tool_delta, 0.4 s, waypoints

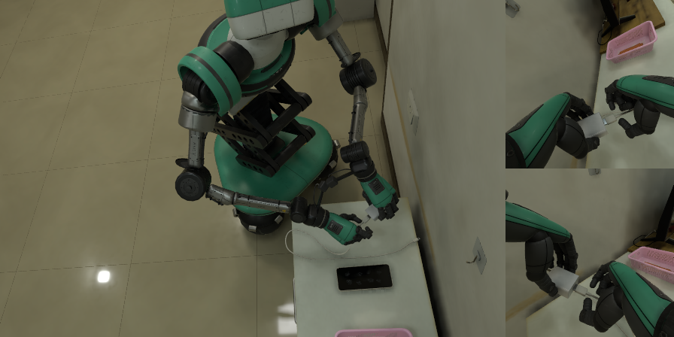R 113 1270 589, 66 68 31, 54 -15 -83, 11, tips 17 28 107, 17 65 108, 6 43 74, -10 40 66, -22 39 60. L 149 1230 619, 5 100 4, -56 -1 83, 35, tips 12 -21 124, 21 -71 126, 4 -72 125, -13 -73 122, -28 -67 109. Camera 1410, -16 82 55, 98 19 0

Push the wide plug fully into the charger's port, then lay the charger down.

R501496499495494506498t500502500i500497500m500500500r500500500l500500500 L500500500500500500485t504453479i499528490m500513496r500507499l500500500
